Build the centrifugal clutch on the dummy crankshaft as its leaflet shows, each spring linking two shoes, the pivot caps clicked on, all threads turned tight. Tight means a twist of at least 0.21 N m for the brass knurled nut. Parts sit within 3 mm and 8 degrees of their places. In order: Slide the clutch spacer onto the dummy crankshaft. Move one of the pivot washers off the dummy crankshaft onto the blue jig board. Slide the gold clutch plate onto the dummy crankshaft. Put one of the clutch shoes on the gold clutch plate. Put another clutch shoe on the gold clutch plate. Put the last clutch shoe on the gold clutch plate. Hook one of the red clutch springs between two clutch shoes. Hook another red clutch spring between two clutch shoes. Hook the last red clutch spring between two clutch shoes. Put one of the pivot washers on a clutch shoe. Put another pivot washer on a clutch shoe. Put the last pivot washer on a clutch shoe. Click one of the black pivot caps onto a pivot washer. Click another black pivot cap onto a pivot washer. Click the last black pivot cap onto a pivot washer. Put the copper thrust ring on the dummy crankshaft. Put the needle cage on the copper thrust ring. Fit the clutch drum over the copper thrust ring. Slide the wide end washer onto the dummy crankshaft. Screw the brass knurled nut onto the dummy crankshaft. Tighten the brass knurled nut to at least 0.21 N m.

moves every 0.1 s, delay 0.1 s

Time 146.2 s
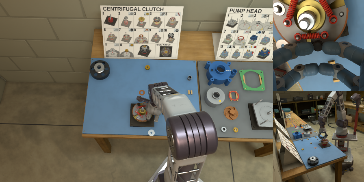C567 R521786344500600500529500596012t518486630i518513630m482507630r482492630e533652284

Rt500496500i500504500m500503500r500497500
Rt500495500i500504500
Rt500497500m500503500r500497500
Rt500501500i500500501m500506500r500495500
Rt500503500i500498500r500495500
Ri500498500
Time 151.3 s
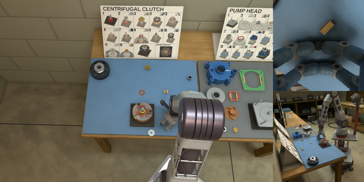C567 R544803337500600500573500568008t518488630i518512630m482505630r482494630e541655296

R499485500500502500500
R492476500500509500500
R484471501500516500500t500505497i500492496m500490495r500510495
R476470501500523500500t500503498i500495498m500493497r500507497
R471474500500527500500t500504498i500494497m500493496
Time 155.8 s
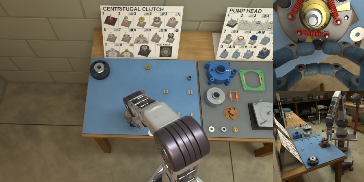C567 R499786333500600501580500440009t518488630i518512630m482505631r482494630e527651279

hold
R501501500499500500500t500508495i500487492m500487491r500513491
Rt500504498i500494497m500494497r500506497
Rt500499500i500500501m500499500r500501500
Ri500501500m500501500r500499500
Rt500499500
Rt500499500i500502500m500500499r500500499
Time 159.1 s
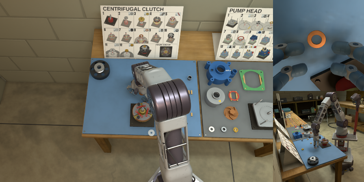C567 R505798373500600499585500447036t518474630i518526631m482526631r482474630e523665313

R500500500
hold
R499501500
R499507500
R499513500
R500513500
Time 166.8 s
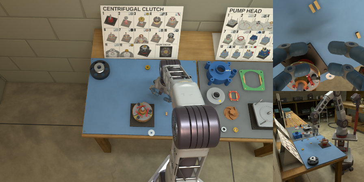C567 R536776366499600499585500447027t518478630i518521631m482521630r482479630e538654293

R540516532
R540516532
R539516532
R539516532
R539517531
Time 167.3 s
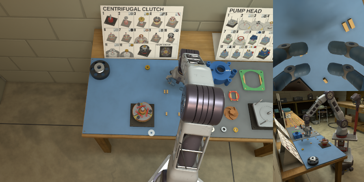C567 R558784384499600499585500447027t518478630i518521631m482521630r482479630e547663311

R535519527
R528521522
R517520514
R507517506
R501509501
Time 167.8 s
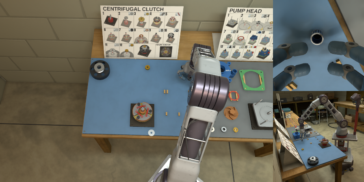C567 R570795393499600499585500447027t518478630i518521631m482521630r482479630e554673323

R500503500
hold
hold
R499507499
R499513499
R499513500
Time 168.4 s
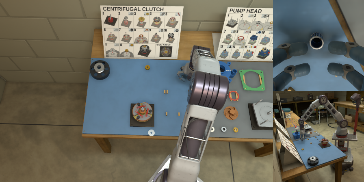C567 R570798393500600499585500447027t518478630i518521631m482521630r482479630e554674324

R500509500
hold
R500501500
Rt500502500i500498500m500499500r500501500
Rt500506500i500495500m500495500r500505500
Rt500509500i500495500m500492500r500508500
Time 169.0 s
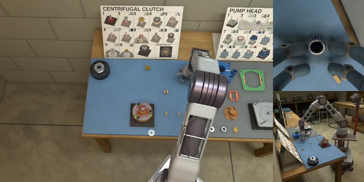C567 R570801393500600500585500447025t518480630i518520631m482521630r482480630e555675325

Rt500504500i500495500m500496500r500504500
Rt500497500i500500499m500495501r500505501
Rt500498499i500498499m500499500r500501500
Rt500502498i500495497m500496498r500504498
Rt500506497i500490495m500493495r500507495
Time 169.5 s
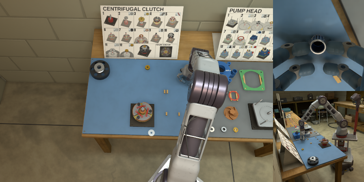C567 R570800393500600500585500447020t518482630i518517631m482514631r482487630e555675325

Rt500507497i500489495m500492495r500508495
hold
Rt500508497i500489495m500496499r500504499
hold
hold
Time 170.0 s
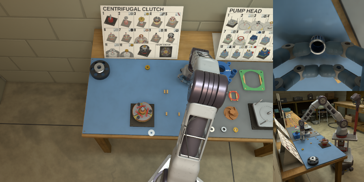C567 R570801393500600500585500447016t518484630i518516630m482507626r482494626e555675325

R497495498
R493489495
R484484487
R475483479
R468481474
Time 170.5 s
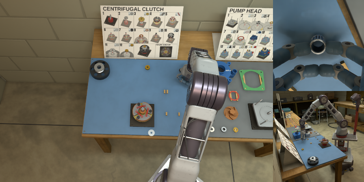C567 R567797390500600500585500447016t518484630i518516630m482507627r482494627e552671322

R464481472
R462481471
R462482470
R462482470
R463482470
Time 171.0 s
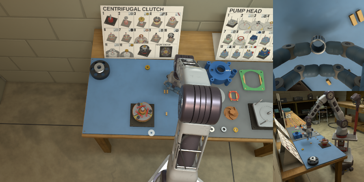C567 R545786374500600500585500447016t518484630i518516630m482507627r482494627e540658303

R463482470
R462482470
R462483470
R462483470
R462483470
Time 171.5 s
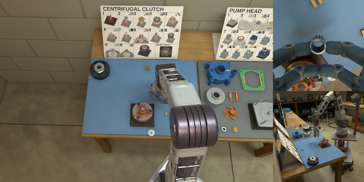C567 R525776357500600500585500447016t518484630i518516630m482507627r482494627e534652284

R462484470
R466487472
R470490476
R479496484
R487501490
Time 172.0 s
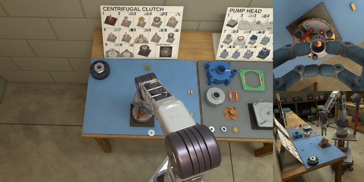C567 R507769343500600500585500447016t518484630i518516630m482507627r482494627e532649272

R494502496
hold
hold
hold
R500504500
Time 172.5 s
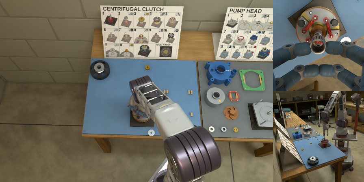C567 R505770341500600500585500447016t518484630i518516630m482507627r482494627e532649272

R500508499
R500512499
R500514500
R500516500
R500516500
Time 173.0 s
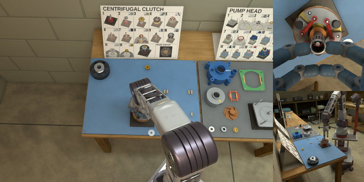C567 R505776341500600499585500447016t518484630i518516630m482507627r482494627e530650276

R500514500
R500511500t500505497i500491496
Rt500502499i500497499m500499500r500501500
R500502499t500499500i500501500m500501500r500499500
hold
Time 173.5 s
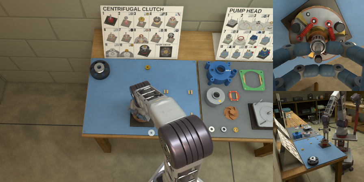C567 R504781341500600499585500447018t518483631i518517631m482507627r482493627e529651280

Rt500499500m500501500r500499500
Rt500499500i500501500m500501500r500499500
Rt500497500i500503500m500503500r500497500
Rt500495500i500505499m500508501r500492501
Rt500498500i500503500m500509503r500491503
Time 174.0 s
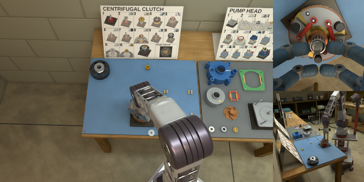C567 R504781341500600499585500447025t518479631i518520631m482511627r482489627e529651280

Rt501501500i500501500m500508503r500492503
Ri500498500r500495502
hold
hold
R500492500t500499500i500501500m500502500r500498500
R500484501t500496500i500504500m500505500r500495500
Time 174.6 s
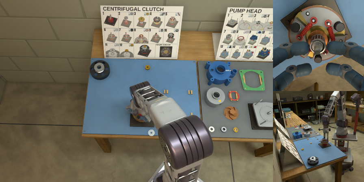C567 R504781341500600499585500447024t519480631i518520630m482519630r482481630e529651279

R499474501t500492500i500508500m500509500r500491500
R498470503t500490501i500510500m500511500r500489500
R493475509t500492501i500509501m500509501r500491501
R486486517t500495501
R478497527500499500500t500498500
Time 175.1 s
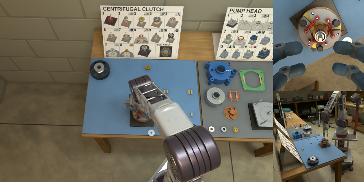C567 R502768344500600500585500447046t519469632i518531631m482531631r482469631e531650274

R473505534i500501500
R470509538500499500500
R469509539500498500500
R468510540
R468510540501498500500
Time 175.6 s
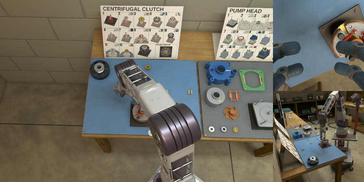C567 R487771363500600499586499449049t519468631i518532631m482532631r482468631e520657295

R468509539501498501500
R468509539
R468509540501499500500
R468509540500498500500
R468509539500498501500
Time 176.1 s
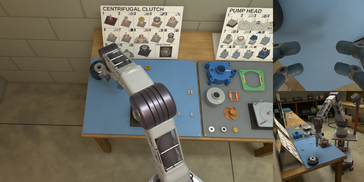C567 R470775384500600499588499452049t519468631i518532631m482532631r482468631e508670314

R468510539501498501500
R468509539
R470510538501499500500
R475513532
R481516523
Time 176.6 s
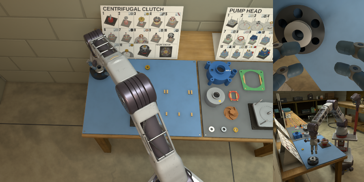C567 R453780405500600500589500454049t519468631i518532631m482532631r482468631e497689330

R490517513
R496515505
R499509501
hold
hold
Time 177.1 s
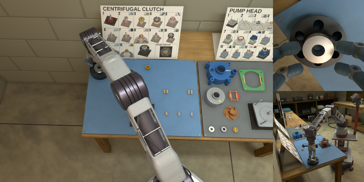C567 R449787410500600500589500454049t519468631i518532631m482532631r482468631e494695333

hold
R501506499
R501512499
R500514500
R500512500
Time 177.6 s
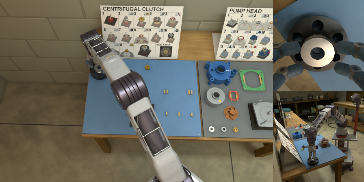C567 R449791410500600500589500454049t519468631i518532631m482532631r482468631e494695333

R500509500
R500506500
hold
R500501500
Rt500501499i500499499m500499499r500501499
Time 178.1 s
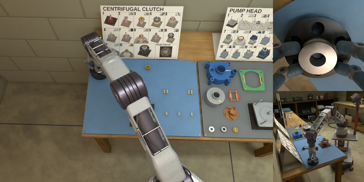C567 R449794410500600500589500454048t519468631i518532631m482532631r482468631e494697334

Rt500505499i500495499m500495499r500505499
hold
Ri500495500m500495500r500505500
Ri500499500m500498500r500502500
Rt500507498i500492497m500493498r500507498
Rt500512496i500484493m500486494r500515494
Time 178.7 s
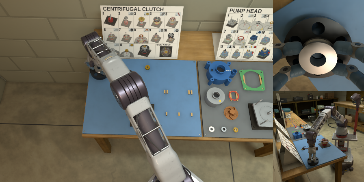C567 R449794410500600500589500454041t519471631i518528631m482526630r482473630e494697334

Rt500516493i500478489m500480490r500520490
Rt500514494i500480491m500483492r500517492
Rt499515494i500478490m500481491r500519491
hold
Rt499515493
Rt500511495i500484493m500486494r500513494
R500499499
R502493498499499500500
R505486495m500487494
